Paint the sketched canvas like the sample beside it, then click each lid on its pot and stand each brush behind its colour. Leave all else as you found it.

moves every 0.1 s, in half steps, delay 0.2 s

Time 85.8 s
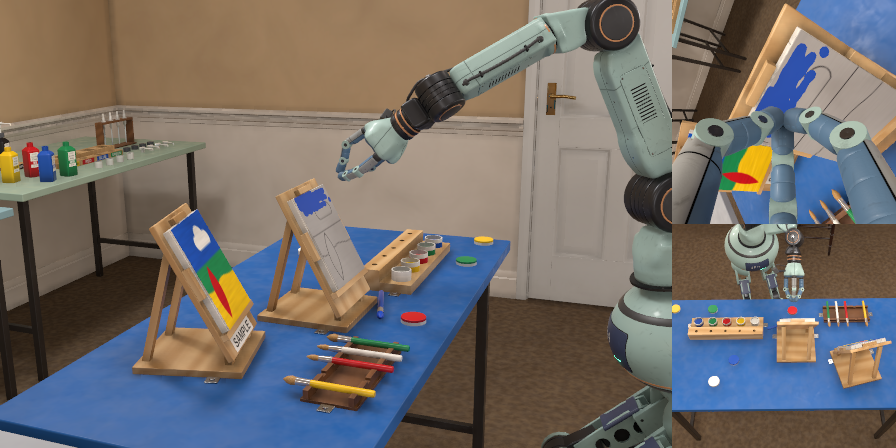C515 R502580644427562530557579477000t500492647i506504647m492503648e628510639

Rt500504498i495496497m507497497
R502500500
R514520500500498494500t500501499i498498498m504499497
R532546497499498484500t500493499i506502499m496503498
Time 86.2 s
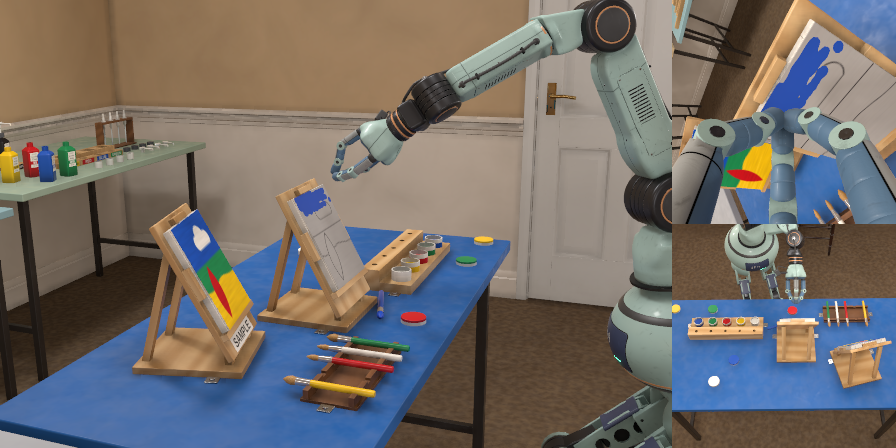C515 R500580643426561528557579477000t500493647i505504647m493503648e626510639

R548568498499496476500t500486500i513506500m489507499
R554584496499494470500t500486500i513507500m488508500
R552594496497494466500
R548598496495494466500
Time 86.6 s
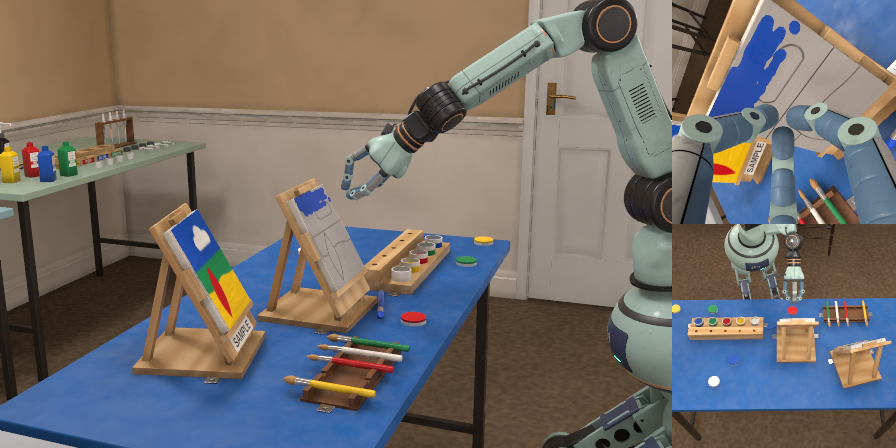C515 R509594642436572526569569479019t500481647i515508646m485508646e626510639

R540602499493492466500t500499500
R532602499491492466500i501501500
R526604499487494466500
R522606501485494469500
